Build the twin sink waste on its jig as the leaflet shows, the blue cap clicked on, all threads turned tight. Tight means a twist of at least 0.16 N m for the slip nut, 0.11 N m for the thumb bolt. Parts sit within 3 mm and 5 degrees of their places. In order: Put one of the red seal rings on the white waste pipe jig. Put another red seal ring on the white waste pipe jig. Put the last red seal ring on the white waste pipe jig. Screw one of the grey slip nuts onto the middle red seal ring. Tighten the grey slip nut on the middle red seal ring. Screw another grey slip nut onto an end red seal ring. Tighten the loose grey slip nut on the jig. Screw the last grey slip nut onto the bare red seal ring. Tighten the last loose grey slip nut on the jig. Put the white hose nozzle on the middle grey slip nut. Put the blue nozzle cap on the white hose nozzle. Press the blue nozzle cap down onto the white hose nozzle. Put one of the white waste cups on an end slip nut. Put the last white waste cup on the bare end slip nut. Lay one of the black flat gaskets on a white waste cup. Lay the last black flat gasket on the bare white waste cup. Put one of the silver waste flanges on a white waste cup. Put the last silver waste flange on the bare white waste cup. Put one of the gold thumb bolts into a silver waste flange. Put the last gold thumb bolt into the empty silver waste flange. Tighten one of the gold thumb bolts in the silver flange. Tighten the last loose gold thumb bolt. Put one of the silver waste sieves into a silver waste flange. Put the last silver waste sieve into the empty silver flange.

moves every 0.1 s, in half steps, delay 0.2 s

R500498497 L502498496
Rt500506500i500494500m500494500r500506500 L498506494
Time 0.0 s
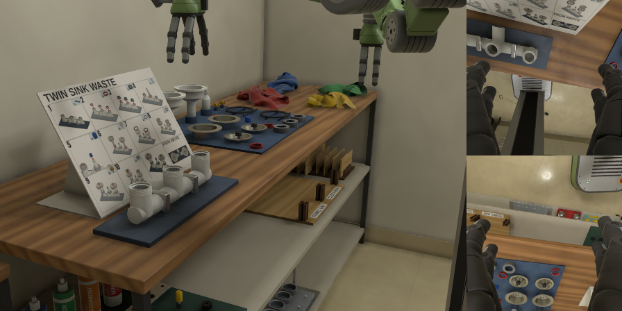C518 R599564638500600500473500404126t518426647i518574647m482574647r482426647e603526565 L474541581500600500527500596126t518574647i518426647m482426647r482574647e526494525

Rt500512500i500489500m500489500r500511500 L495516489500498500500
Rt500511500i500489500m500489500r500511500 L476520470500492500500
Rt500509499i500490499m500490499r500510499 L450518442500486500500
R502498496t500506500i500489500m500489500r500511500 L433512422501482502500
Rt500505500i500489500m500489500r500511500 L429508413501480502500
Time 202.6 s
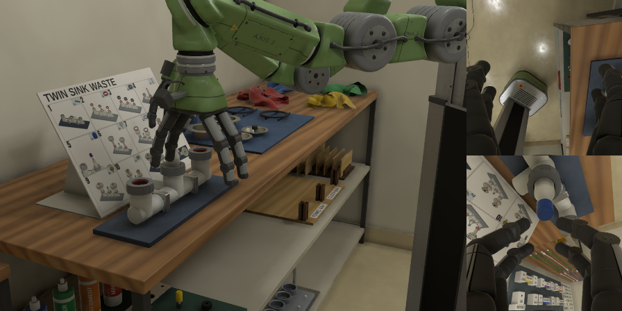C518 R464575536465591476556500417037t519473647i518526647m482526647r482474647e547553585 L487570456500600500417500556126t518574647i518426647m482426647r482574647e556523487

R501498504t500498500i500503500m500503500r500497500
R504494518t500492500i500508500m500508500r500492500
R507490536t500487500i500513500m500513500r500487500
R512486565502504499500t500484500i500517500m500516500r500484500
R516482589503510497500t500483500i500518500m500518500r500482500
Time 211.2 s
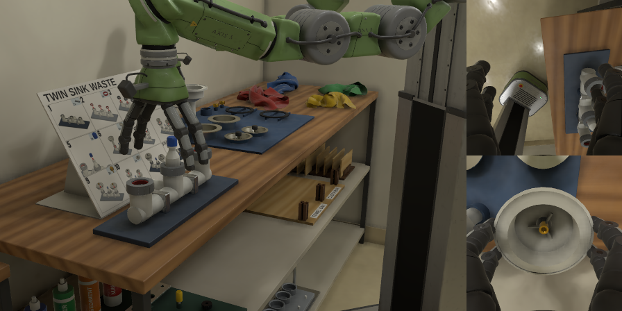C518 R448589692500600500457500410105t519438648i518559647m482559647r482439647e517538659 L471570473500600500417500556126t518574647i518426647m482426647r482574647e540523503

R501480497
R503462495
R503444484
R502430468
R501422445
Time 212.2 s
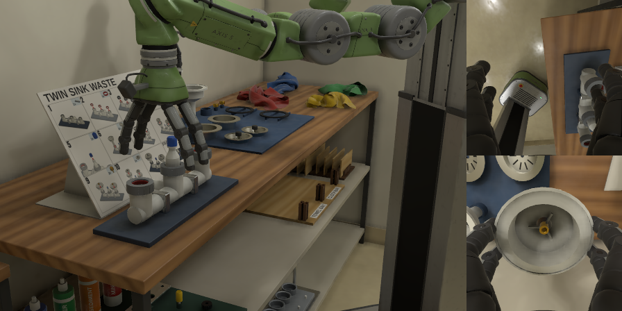C518 R447562673500600501458500409105t519439648i518560647m482559647r482440647e516526650 L471570473500600500417500556126t518574647i518426647m482426647r482574647e540523503

R502422422498496501500 L504498501
R502426428498496501500
R503442444e504432473 Le497500499
R504462465499498498500
R503482484
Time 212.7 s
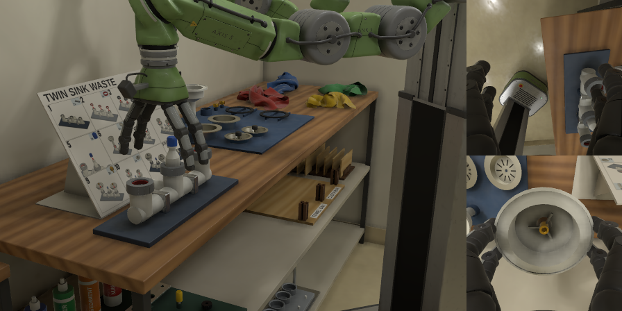C518 R446544655499600500461500408105t519439648i518560647m482559647r482440647e517512642 L471570473500600500417500556126t518574647i518426647m482426647r482574647e540523503

hold
R502498499
hold
hold
R504488499 L504490499
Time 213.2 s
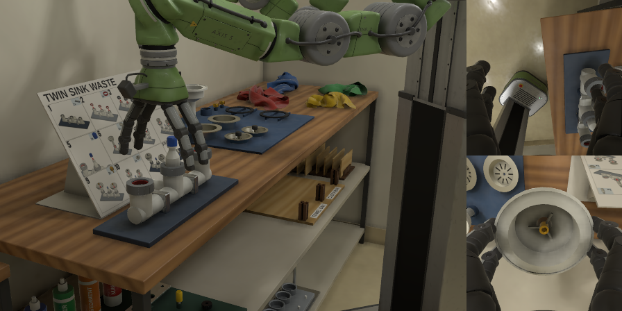C518 R446541652500600500461500408105t519439648i518560647m482559647r482440647e518505639 L471570473500600500417500556126t518574647i518426647m482426647r482574647e540523503

R504474499e496480499 L504476501e497474499
R504458499e497464499 L504460501e497458499
R504448501e497452499 L506448500e497448499
R506446500e496450499 L506444500e496448499
R504448499e496452499 L504448499e495450497
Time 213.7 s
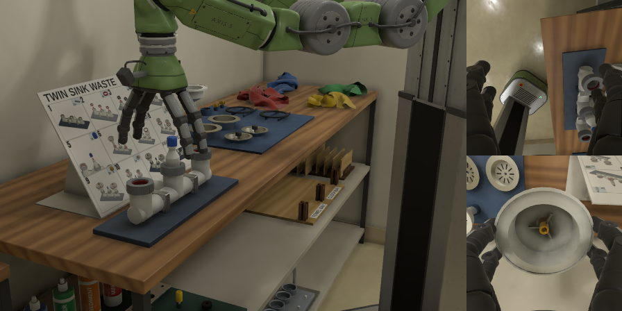C518 R446534652500600500461500408105t519439648i518560647m482559647r482440647e518498639 L471562473500600500417500556126t518574647i518426647m482426647r482574647e540516503

R504454499t499513501r501528501e496456499 L504456499e496454499
R502454499e496458499 L504458501e497454499
R502454499e496458499 L504456501e497452499
R504458501e497462499 L504458501e496456499
R506470500e497472499 L504470501e497464499
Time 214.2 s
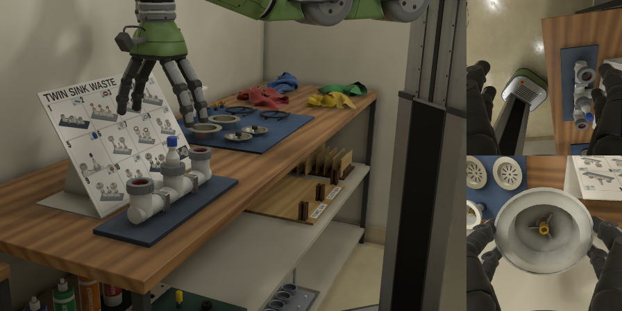C518 R446521652500600500461500408105t518438647i518560647m482559647r482440647e518485639 L471549473500600500417500556126t518574647i518426647m482426647r482574647e540503503

R504484499e497488499 L504484501e498478501
Le497490499
hold
hold
L504498499
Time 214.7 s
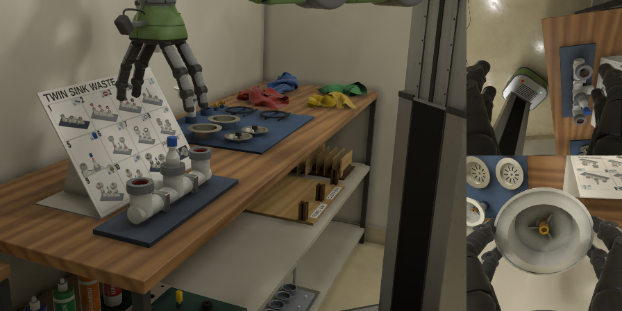C518 R446517652500600500461500408105t518438647i518559647m482559647r482440647e518481639 L471546473500600500417500556126t518574647i518426647m482426647r482574647e540499503

hold
R506496500 B505506500
B512519500
B520533500
B525542500
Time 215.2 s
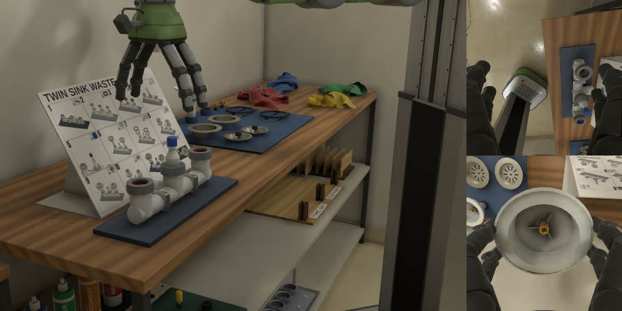C518 R445517650500600499461499408105t518438647i518559647m482559647r482440647e516481635 L470544471500600499417500556126t518574647i518426647m482426647r482574647e539499499

B528545501
B526542501
B520532501
B511518500
hold
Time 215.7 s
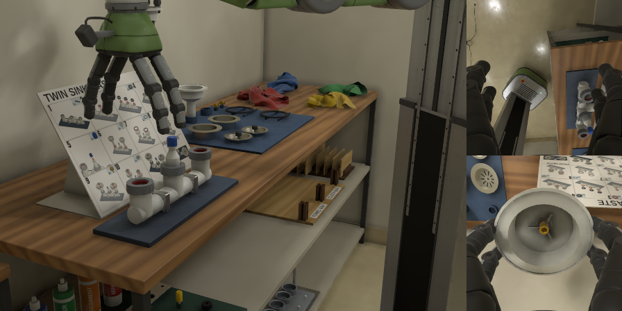C518 R437517619501600501462501408105t518438647i518559647m482559647r482440647e510481611 L463547441500600501417500556126t518574647i518426647m482426647r482574647e533499475

hold
hold
hold
hold
hold
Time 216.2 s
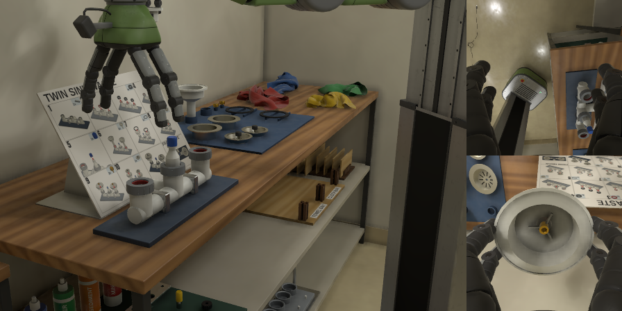C518 R439517625500600499461499408105t518438647i518559647m482559647r482440647e510481610 L464544445500600499417500556126t518574647i518426647m482426647r482574647e533499474

hold
hold
hold
hold
R507500489
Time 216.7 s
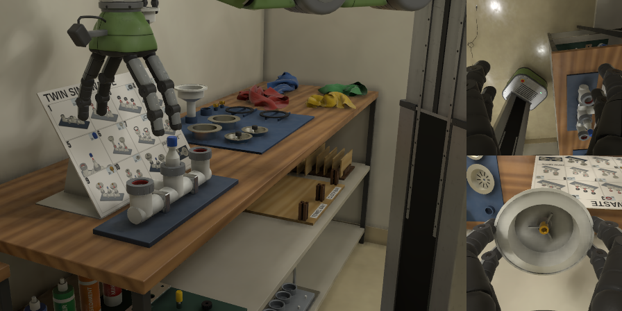C518 R438517621500600500462500408105t518438647i518559647m482559647r482440647e510481609 L463546442500600500417500556126t518574647i518426647m482426647r482574647e533499473

R507500462500498500500
R511498429500496500500
R516498407500494500500
R520508399500492500500
R521518401500492500500
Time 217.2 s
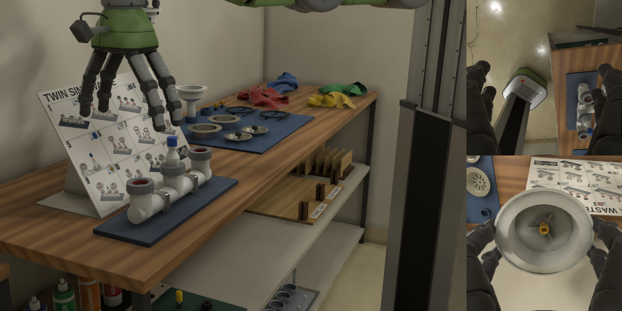C518 R440518609500600500464500407105t518438647i518559647m482559647r482440647e512482603 L463546443500600500417500556126t518574647i518426647m482426647r482574647e533498473

R521528403500492500500
R520536405500492500500
R518542406497492499500e507532458
R516544407497492499500e508524460
R516544407500492500500e506528460 Le496496499
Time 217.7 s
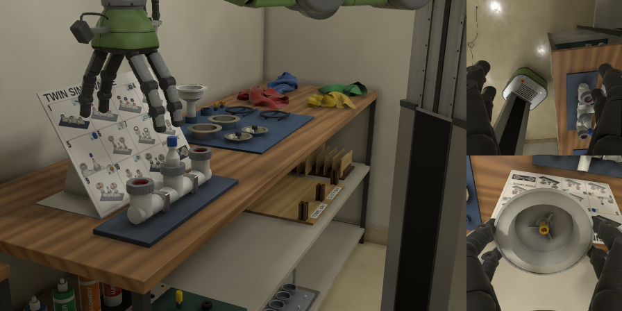C518 R444526582500600500471500404105t518438647i518559647m482559647r482440647e516490591 L463545443500600500417500556126t518574647i518426647m482426647r482574647e533499473

R518546406500492500500
R519544408498490501500e506528458
R519544410498492501500 L504498501
R519546408498492501500
R517546408498492501500
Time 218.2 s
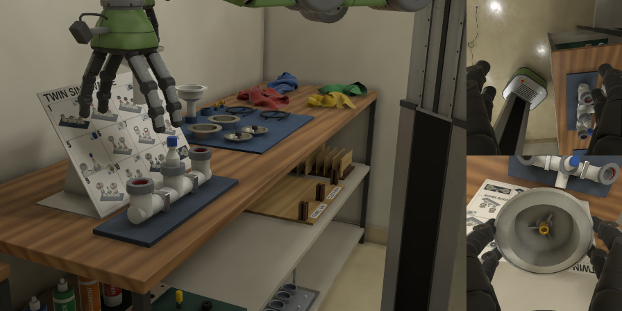C518 R448539557501600500479501402105t518438647i518559647m482559647r482440647e519498580 L463546442500600500417500556126t518574647i518426647m482426647r482574647e533498473

R517544408498492501500
R517544408499492503500
R517546408499492503500r500529502
R518544410498492501500e494508454
R516542413498494501500
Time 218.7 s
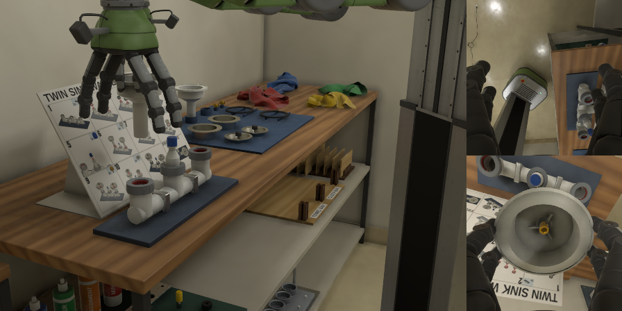C518 R451551533500600500485500401105t518438647i518559647m482559647r482440647e518505571 L463546442500600500417500556126t518574647i518426647m482426647r482574647e533498473

R516540417499496503500
R512530439
R507516464498498501500
R504506486
hold
